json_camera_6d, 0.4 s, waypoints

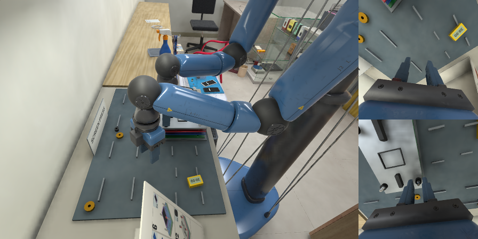R -50 3 711, -7 73 68, 6 68 -73, 23. L -92 103 568, -6 74 68, 68 52 -51, 42. Base. Camera 593, 6 -73 -68
{"right": {"position": [-0.050, 0.003, 0.711], "rotation": [0.996, 0.008, 0.088, 0.059, 0.679, -0.732], "gripper": 0.023}, "left": {"position": [-0.092, 0.103, 0.568], "rotation": [0.728, -0.430, 0.534, 0.683, 0.524, -0.509], "gripper": 0.042}, "base": [0.000, 0.000, 0.000]}

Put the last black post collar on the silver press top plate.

{"right": {"position": [-0.094, -0.017, 0.700], "rotation": [0.963, -0.027, 0.269, 0.222, 0.647, -0.730], "gripper": 0.023}, "left": {"position": [-0.092, 0.103, 0.568], "rotation": [0.728, -0.429, 0.534, 0.683, 0.524, -0.509], "gripper": 0.042}, "base": [0.000, 0.000, 0.000]}
